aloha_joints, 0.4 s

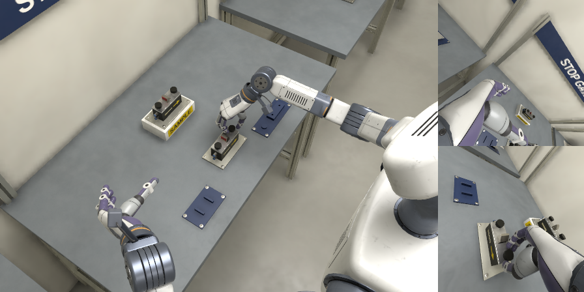R joints 30 37 -20 77 66 -70 -43, 602 -316 79, 0 -2 -100, 68 74 -1, 27, tips 14 26 124, 24 68 125, 6 68 125, -10 41 66, -22 39 59. L joints 35 41 -7 127 54 -78 114, 554 181 443, 40 -88 -25, -79 -47 39, 96, tips 15 12 123, 21 -106 124, 4 -106 125, -13 -107 122, -28 -104 102. Torso joints 835. Camera 168 422 1175, 32 -48 -82, -84 -55 0
[0.609, 0.718, -0.125, 2.223, 0.944, -1.367, 1.982, 1.00, 0.015, 0.012, 0.123, 0.021, -0.106, 0.124, 0.004, -0.106, 0.125, -0.013, -0.107, 0.122, -0.028, -0.104, 0.102, 0.530, 0.653, -0.349, 1.339, 1.148, -1.216, -0.753, 0.29, 0.014, 0.026, 0.124, 0.024, 0.068, 0.125, 0.006, 0.068, 0.125, -0.010, 0.041, 0.066, -0.022, 0.039, 0.059, 0.835]

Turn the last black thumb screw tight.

[0.609, 0.719, -0.124, 2.225, 0.945, -1.368, 1.984, 1.00, 0.015, 0.012, 0.123, 0.021, -0.106, 0.124, 0.004, -0.106, 0.125, -0.013, -0.107, 0.122, -0.028, -0.104, 0.102, 0.790, 0.577, -0.474, 0.932, 1.372, -1.537, -1.501, 0.28, 0.015, 0.026, 0.124, 0.024, 0.068, 0.125, 0.006, 0.068, 0.125, -0.010, 0.041, 0.066, -0.021, 0.039, 0.059, 0.835]
